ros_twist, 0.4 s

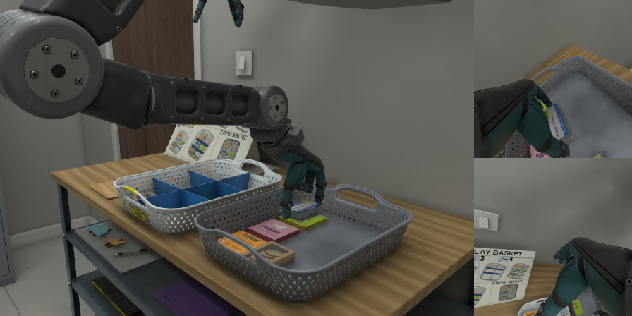R 542 -148 462, 9 2 -100, -54 -84 -7, 96, tips 15 -12 123, 21 106 124, 4 106 125, -13 107 122. L 75 17 87, 0 1 -100, 3 100 1, 50, tips 16 -3 125, 15 -90 126, 6 -44 63, -10 -42 56. Base. Camera -386 589 367, 73 -64 -25, -66 -75 0

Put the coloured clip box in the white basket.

right_twist: {linear: {x: 0.000, y: 0.000, z: 0.000}, angular: {x: 0.00, y: 0.00, z: 0.00}}
right_gripper: {position: 0.096}
right_thumb: {thumb_x: 0.000, thumb_y: 0.000, thumb_z: 0.000}
right_index: {index_x: 0.000, index_y: 0.000, index_z: 0.000}
right_middle: {middle_x: 0.000, middle_y: 0.000, middle_z: 0.000}
right_ring: {ring_x: 0.000, ring_y: 0.000, ring_z: 0.000}
left_twist: {linear: {x: 0.111, y: 0.051, z: 0.042}, angular: {x: 0.01, y: 0.01, z: -0.69}}
left_gripper: {position: 0.034}
left_thumb: {thumb_x: 0.000, thumb_y: 0.000, thumb_z: 0.000}
left_index: {index_x: 0.000, index_y: 0.000, index_z: 0.000}
left_middle: {middle_x: 0.000, middle_y: 0.000, middle_z: 0.000}
left_ring: {ring_x: 0.000, ring_y: 0.000, ring_z: 0.000}
cmd_vel: {linear: {x: 0.000, y: 0.000}, angular: {z: 0.000}}
